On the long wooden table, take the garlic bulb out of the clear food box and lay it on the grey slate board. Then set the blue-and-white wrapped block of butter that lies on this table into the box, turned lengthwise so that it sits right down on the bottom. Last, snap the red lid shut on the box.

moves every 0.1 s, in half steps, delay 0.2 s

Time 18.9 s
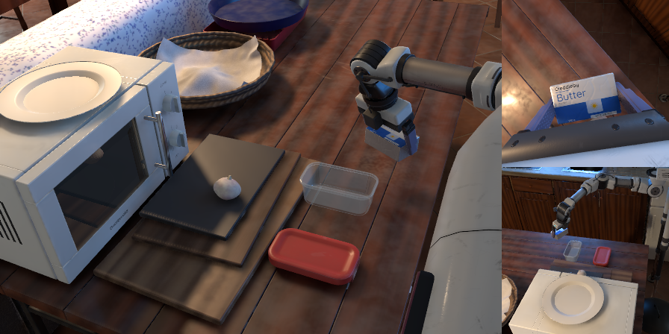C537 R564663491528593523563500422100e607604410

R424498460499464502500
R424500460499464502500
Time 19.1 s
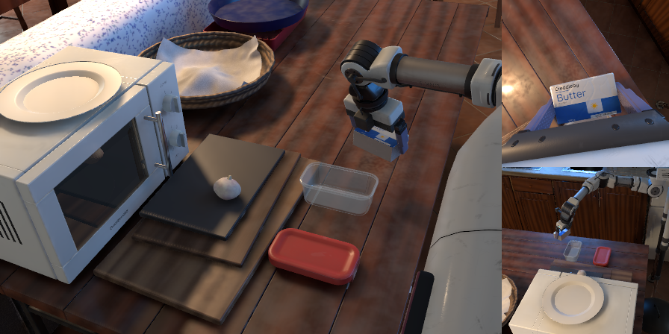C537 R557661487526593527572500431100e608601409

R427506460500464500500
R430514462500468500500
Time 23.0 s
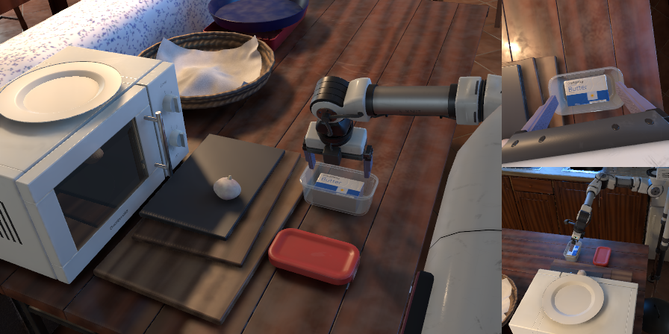C537 R534667473512593535595500469107e607602409

R482494437497438500500
R483500435497438500500
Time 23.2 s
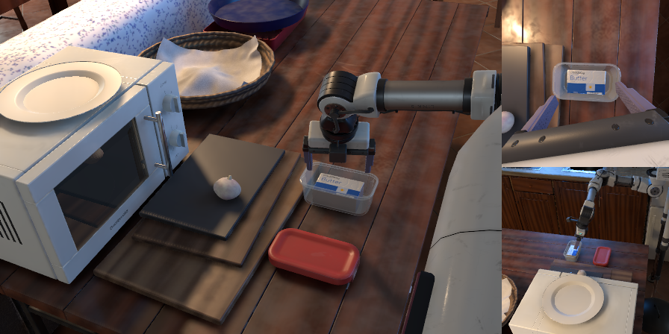C537 R533663467504593536599499489107e612599408

R481502434497438500500
R481502434497440500500
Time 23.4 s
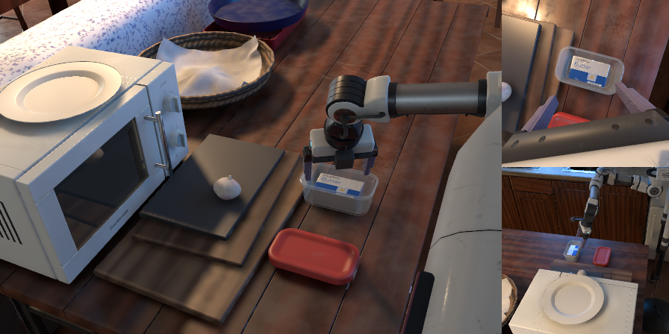C537 R531663459495593535598499517107e619599405

R481502434497440500500
R484504433497438500500
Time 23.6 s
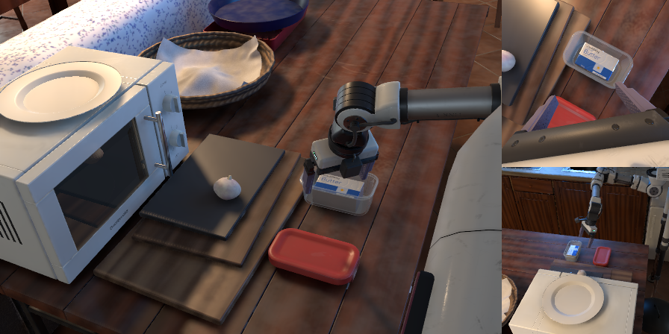C537 R529663452488594533592498539107e623600404

R484506433496438502500
R484510433494440501500
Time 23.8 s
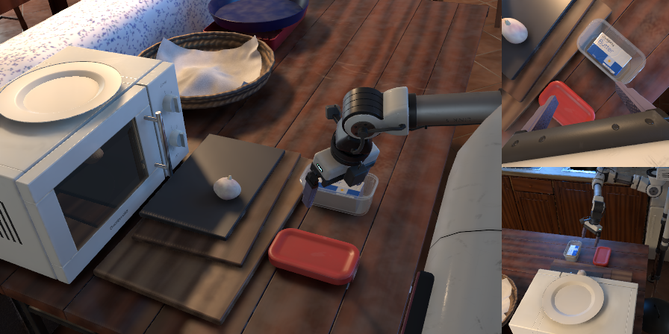C537 R527663447483594530584498554107e624600404

R484518433497440500500
R487526443498450499500
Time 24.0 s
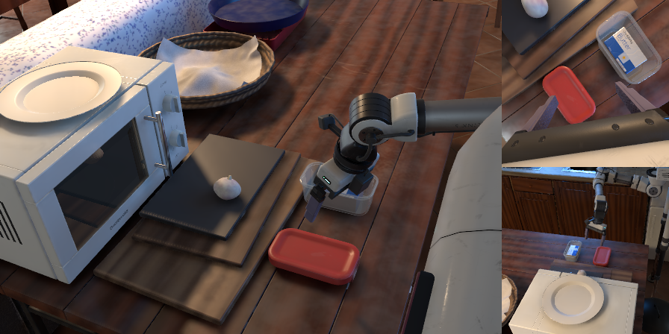C537 R526664440477594524570499571107e627602403

R493532464498470499500
R495528481497486500500
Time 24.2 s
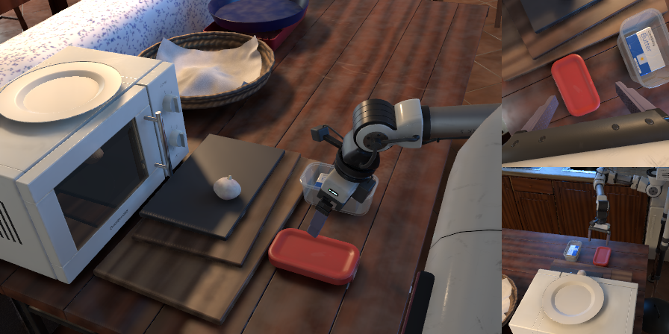C537 R524666433472594518553500585107e629604403

R499518492
hold
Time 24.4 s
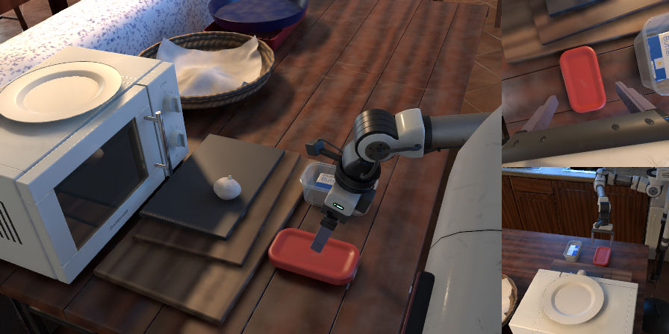C537 R523669428471595514542499591107e629607403

R500502500
hold
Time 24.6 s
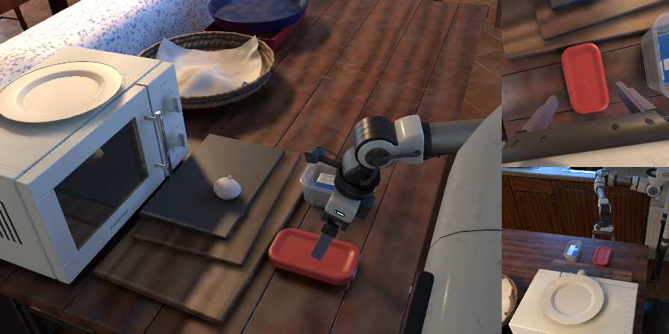C537 R523671427470595513540500592107e629608403

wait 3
R492514504500500500503
R483528509500502500500
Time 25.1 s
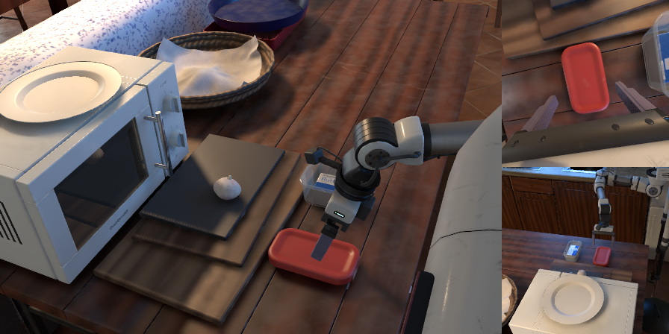C537 R523671427471595513540500592107e629608403

R474544513
R473550514500502500500
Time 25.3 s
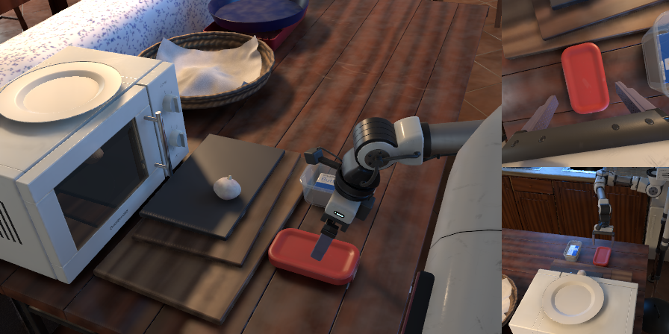C537 R522672428470595513540500592107e629609403

R478550511
R488546506
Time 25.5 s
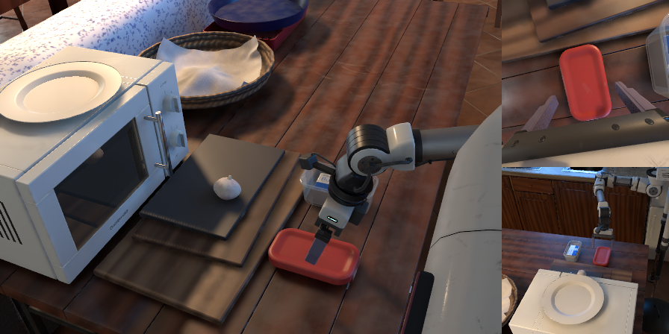C537 R520677429471595513541500591107e626611405

R496538502
R498528499
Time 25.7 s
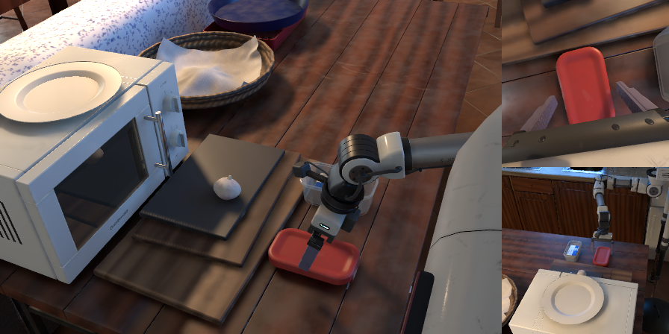C537 R517682430471595513541501591110e623614406

R500514500
R500504500
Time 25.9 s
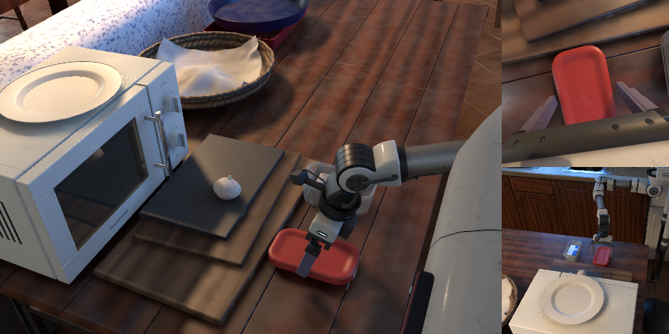C537 R517686431471595513541501591110e622616407

hold
hold
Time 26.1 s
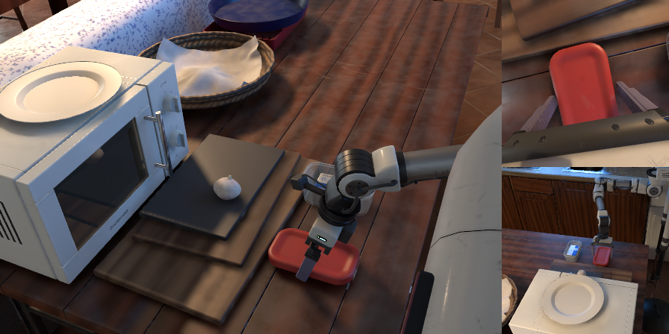C537 R517688431471595513541500591110e622617407

R500500500500500500460
R500500500500500500460
R500500500500500500460
hold
R500500500500500500460
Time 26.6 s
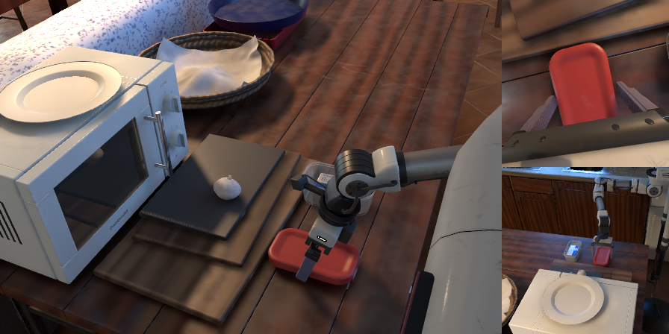C537 R517688431471595513542500591110e622617407

R500500500500500500490
R500500500500500500490
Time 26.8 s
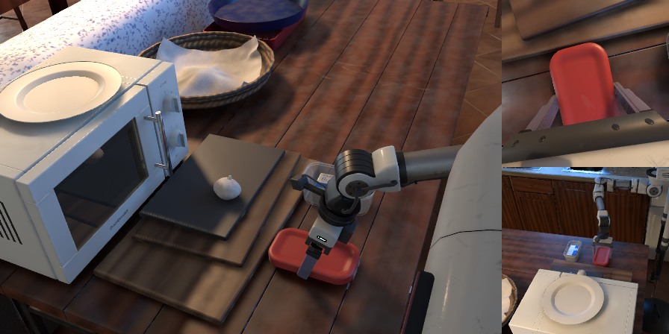C537 R517688431471595513542500591097e622617407

R500500500500500500490
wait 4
R500476500
R502450504
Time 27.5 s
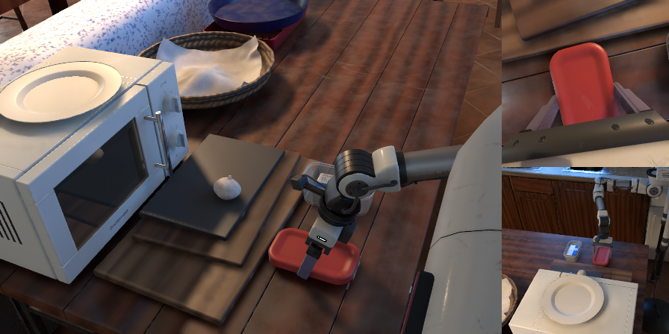C537 R517688431471595513542500591097e622617407

R504424514
R510412529
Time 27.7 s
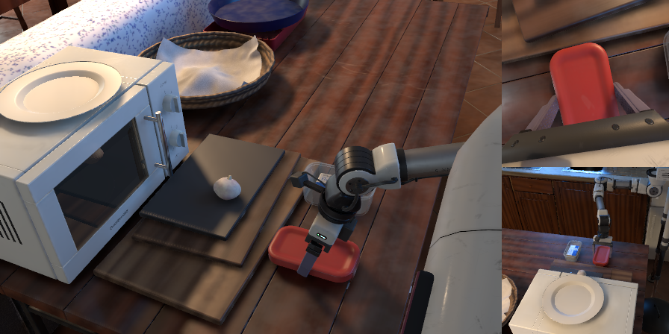C537 R517685431471595513542500591097e622616407

R521426557
R531452583
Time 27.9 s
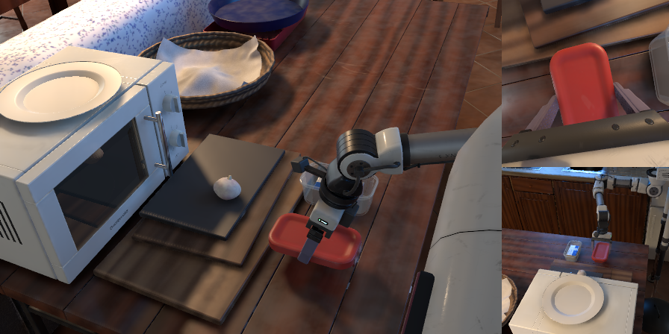C537 R517676432471595513541500591097e623613406

R536480598
R535496597
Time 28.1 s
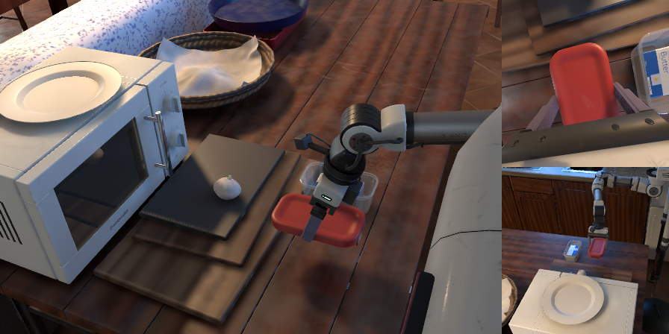C537 R520669439471595513541500591097e624609406

R527504575
R517502549
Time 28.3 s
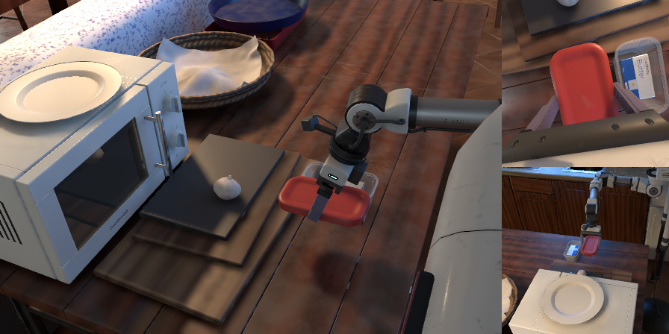C537 R524667450471595512541501591097e624609405

R510502526
R506502512
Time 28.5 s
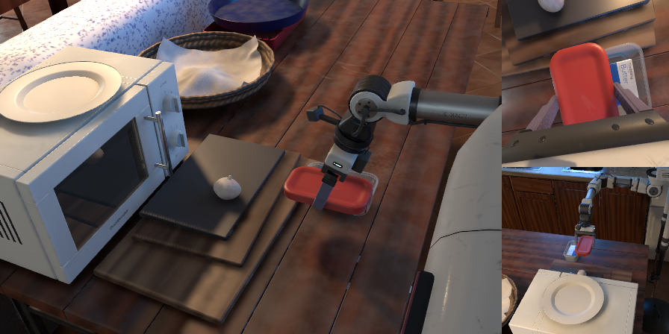C537 R526668457470595512541501591097e624611406

hold
hold
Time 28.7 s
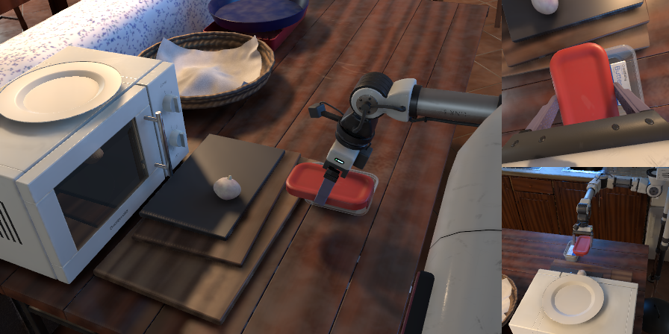C537 R527668459471595513541500591097e623611406

hold
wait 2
R506502515503500497500
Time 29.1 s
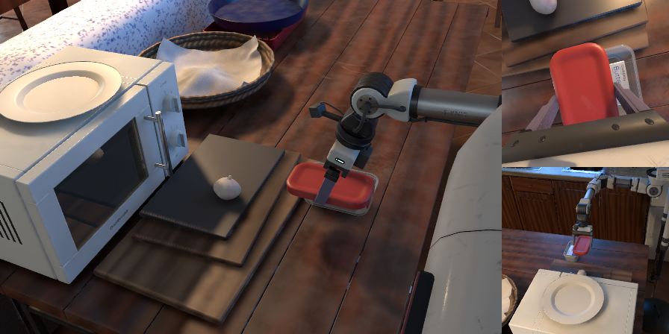C537 R527668459471595513542500591097e623611406

R511506532502500494500
R515512545505500491500
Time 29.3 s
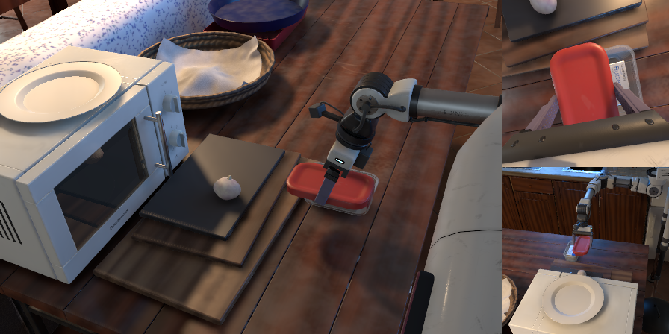C537 R527668459471595513541500591097e623611406

R517514552506500487500
R517514549508500483500
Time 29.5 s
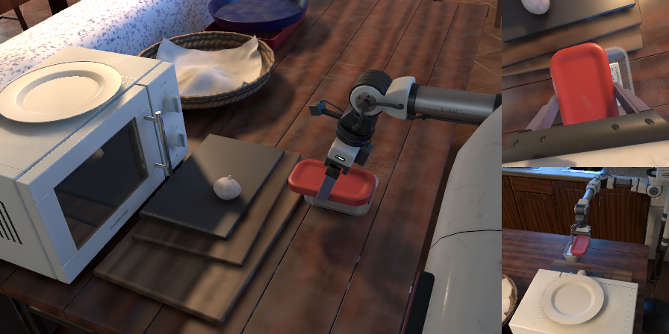C537 R529669463473595514541498591097e622611407

R513516538508500483500
R510516526506500489500
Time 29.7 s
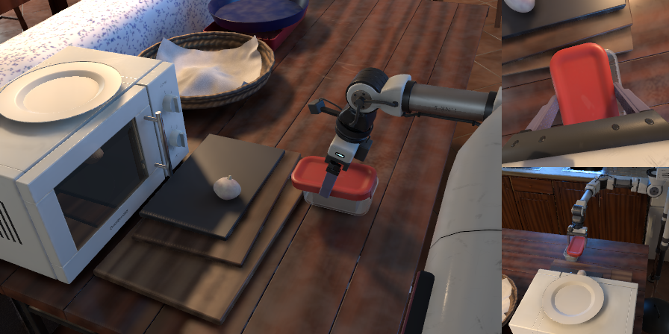C537 R531670469478596516541494591097e619611407

R509514517
R508510509501500498500
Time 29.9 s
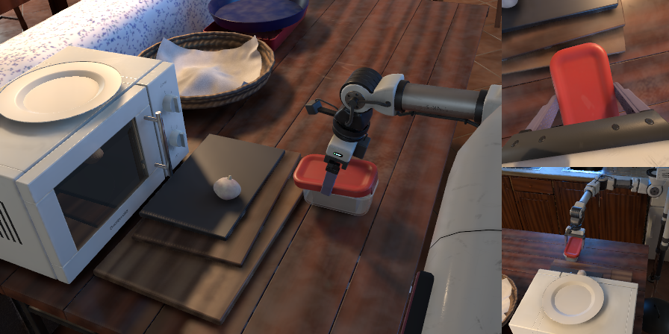C537 R532672473484597519541489591097e616610408

R506504505
R506500502497500500500
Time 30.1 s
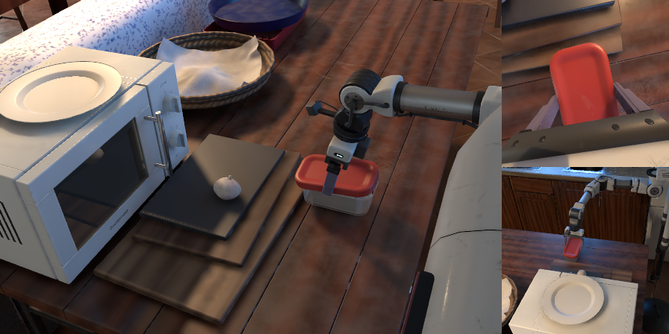C537 R533674474485597519541488591097e615611409

R507500503495500503500
R506506502489500507500
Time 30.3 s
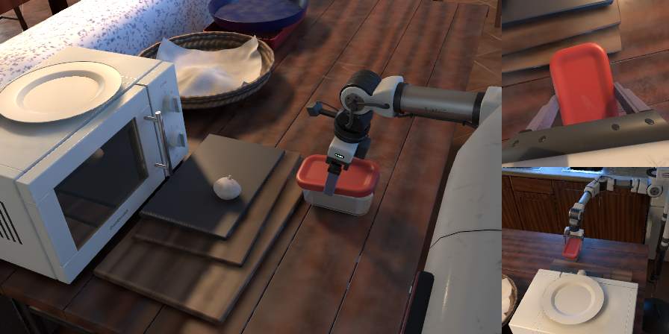C537 R533674475485597520541488591097e615611409

R504510501487502510500
R503510500490502512500
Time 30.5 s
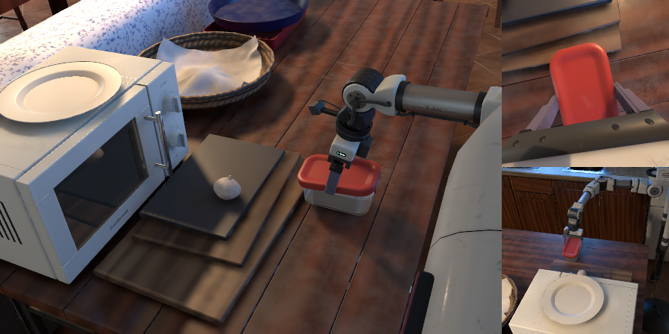C537 R534674475483597517541491591097e615612409

R503508500497502513500
R504508498503500512500
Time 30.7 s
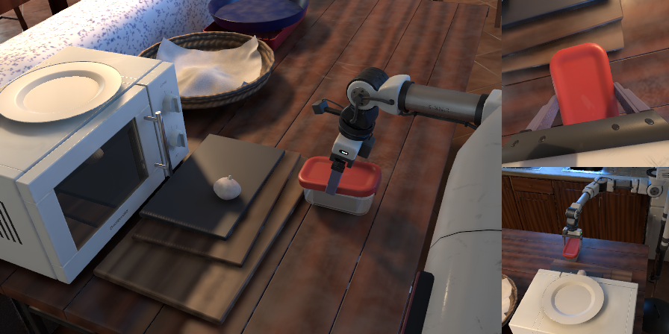C537 R534675475479597512542498591097e615614409

R504510498504500511500
R501514498
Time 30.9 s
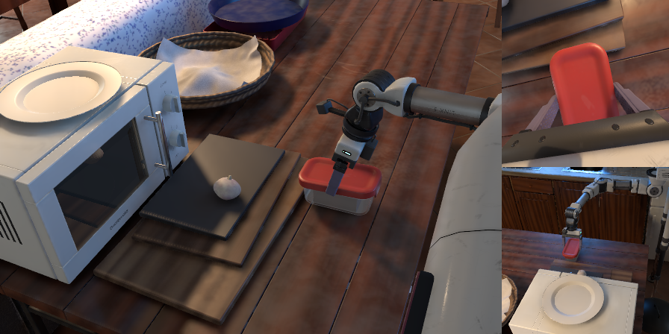C537 R535676475474596512542500591097e617616408

R501518498
R498522499
